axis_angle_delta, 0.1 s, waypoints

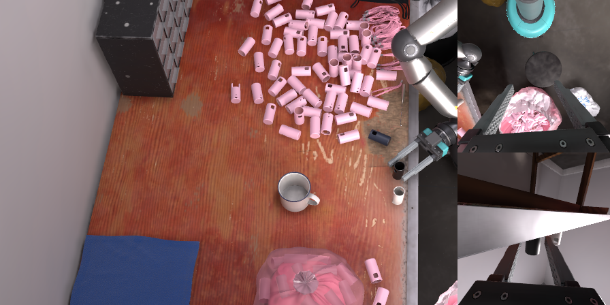R 417 -404 37, 68 -73 -6, 73 68 -1, 43. L 339 -8 231, 0 0 -100, 0 100 0, 80. Camera 1262 -553 1720, -45 -17 -88, -13 98 -12

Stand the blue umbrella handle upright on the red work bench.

right position: 0.1 -0.1 0.1; rotation: 0.72 0.66 -0.20 1.0; gripper: 4.7
left position: 0.0 0.0 0.0
